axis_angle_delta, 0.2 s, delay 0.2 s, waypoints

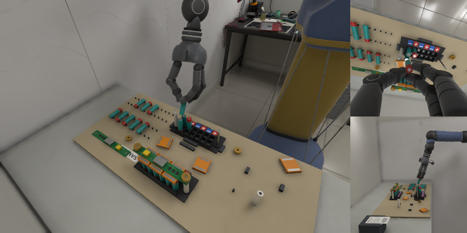R 709 -528 170, 35 2 -94, -5 100 0, 2, tips 0 -16 176, 15 16 178, -15 0 175. Base. Camera 1147 -311 529, -64 -37 -67, -46 88 -5

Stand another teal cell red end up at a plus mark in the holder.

position: 2.5 1.6 -0.9; rotation: -0.02 0.94 0.35 15.8; gripper: 0.0; thumb: 0.0 0.7 -0.3; index: 0.0 -0.8 -0.3; middle: 0.0 0.0 0.0
base: 0.0 0.0 0.0
